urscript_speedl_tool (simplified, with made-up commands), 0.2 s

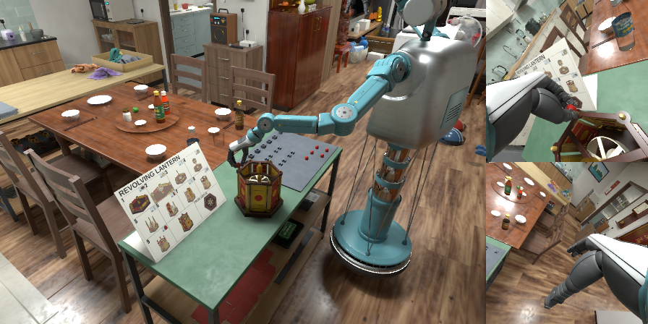R 586 236 1747, 0 100 0, -62 0 78, 96, tips 15 -12 123, 21 106 124, 4 106 125. L -23 715 1063, -3 100 1, 100 3 6, 11, tips 14 -33 126, 20 -58 127, 4 -58 127. Base. Camera 927, 0 55 83, 100 0 0

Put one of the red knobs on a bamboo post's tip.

right: speedl(in_tool([0.000, 0.000, 0.000, 0.00, 0.00, 0.00]), a=5)
right: rq_move(0)
right: set_thumb([0.000, 0.000, 0.000])
right: set_index([0.000, 0.000, 0.000])
right: set_middle([0.000, 0.000, 0.000])
left: speedl(in_tool([-0.001, -0.001, 0.019, 0.00, 0.00, 0.00]), a=5)
left: rq_move(255)
left: set_thumb([0.000, 0.000, 0.000])
left: set_index([0.000, 0.000, 0.000])
left: set_middle([0.000, 0.000, 0.000])
set_base([0.000, 0.000, 0.00])
